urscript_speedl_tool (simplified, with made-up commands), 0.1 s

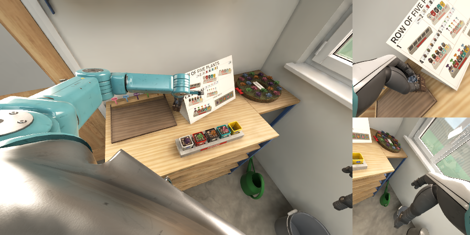R 429 362 61, 0 100 0, 77 0 64, 96, tips 15 -12 123, 21 106 124, 4 106 125. L 13 488 489, 0 100 0, 19 0 -98, 8, tips 15 -33 125, 22 -56 126, 4 -55 125. Base. Head 32 52. Camera 655, 0 78 62, 100 0 0

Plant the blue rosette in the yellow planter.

right: speedl(in_tool([0.000, 0.000, 0.000, 0.00, 0.00, 0.00]), a=5)
right: rq_move(0)
right: set_thumb([0.000, 0.000, 0.000])
right: set_index([0.000, 0.000, 0.000])
right: set_middle([0.000, 0.000, 0.000])
left: speedl(in_tool([0.192, 0.105, 0.002, 0.01, -0.01, 0.71]), a=5)
left: rq_move(255)
left: set_thumb([0.000, 0.000, 0.000])
left: set_index([0.000, 0.000, 0.000])
left: set_middle([0.000, 0.000, 0.000])
set_base([0.000, 0.000, 0.00])
set_head([0.00, 0.00])
